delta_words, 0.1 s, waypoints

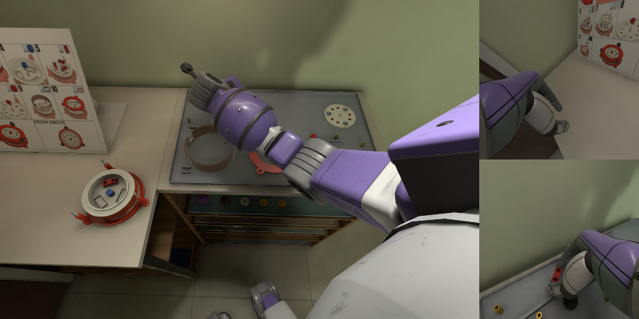R -53 514 537, -28 86 42, 80 -3 60, 19, tips 16 23 125, 15 72 126, 6 43 74, -10 40 66. L -532 400 139, 0 100 0, 96 0 -27, 9, tips 15 -29 124, 15 -64 125, 7 -43 74, -10 -40 66. Base. Head -29 60. Camera 534, 0 86 51, 100 0 0

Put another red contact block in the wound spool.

R right 3 tipaway 0 open 2t498498499i500500500m500500500r500500499 L right 0 cw 1 close 1t500500500i500500500m500500500r500500500 B500500500 E497496
